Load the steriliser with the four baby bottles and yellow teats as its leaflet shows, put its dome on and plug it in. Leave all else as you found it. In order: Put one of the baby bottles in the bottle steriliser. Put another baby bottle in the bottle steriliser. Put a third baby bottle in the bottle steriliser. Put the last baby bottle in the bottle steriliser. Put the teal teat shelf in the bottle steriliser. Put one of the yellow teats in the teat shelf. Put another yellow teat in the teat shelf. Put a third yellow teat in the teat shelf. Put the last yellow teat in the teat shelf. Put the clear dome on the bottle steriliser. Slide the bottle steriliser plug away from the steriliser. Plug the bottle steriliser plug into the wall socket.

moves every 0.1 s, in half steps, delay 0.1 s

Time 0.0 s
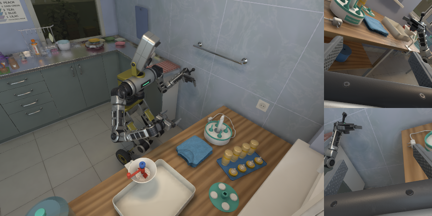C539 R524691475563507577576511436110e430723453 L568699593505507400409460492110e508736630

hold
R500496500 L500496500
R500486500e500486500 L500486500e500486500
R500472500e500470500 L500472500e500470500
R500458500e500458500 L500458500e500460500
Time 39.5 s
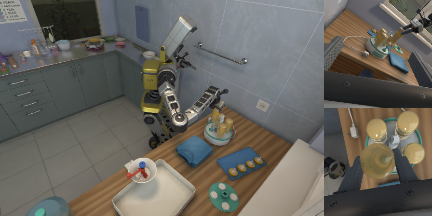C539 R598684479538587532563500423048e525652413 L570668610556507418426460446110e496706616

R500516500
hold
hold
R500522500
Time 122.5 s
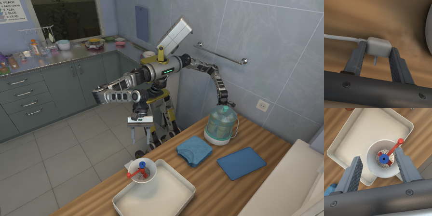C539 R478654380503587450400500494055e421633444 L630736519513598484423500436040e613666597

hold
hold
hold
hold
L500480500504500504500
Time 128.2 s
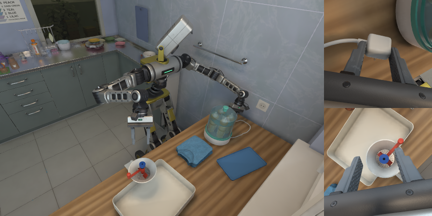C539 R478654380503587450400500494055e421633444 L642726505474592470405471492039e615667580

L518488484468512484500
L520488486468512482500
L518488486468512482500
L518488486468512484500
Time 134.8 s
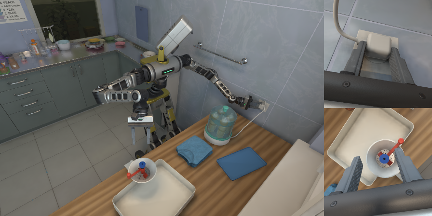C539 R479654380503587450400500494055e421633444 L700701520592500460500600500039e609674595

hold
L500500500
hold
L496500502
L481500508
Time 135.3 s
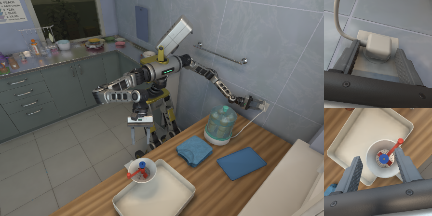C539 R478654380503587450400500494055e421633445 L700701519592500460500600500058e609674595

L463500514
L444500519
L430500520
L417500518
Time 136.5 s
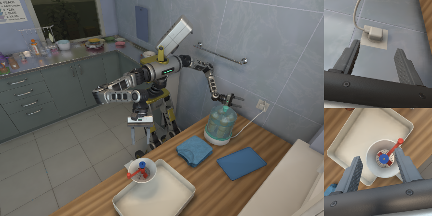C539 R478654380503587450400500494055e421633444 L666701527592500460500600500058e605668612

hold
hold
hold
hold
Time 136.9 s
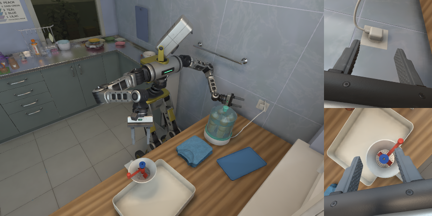C539 R478654380503587450400500494055e421633444 L666701527592500460500600500058e605668612

hold
hold
hold
hold
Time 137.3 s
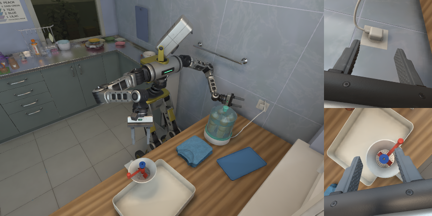C539 R478654380503587450400500494055e421633444 L666701527592500460500600500058e605668612

done
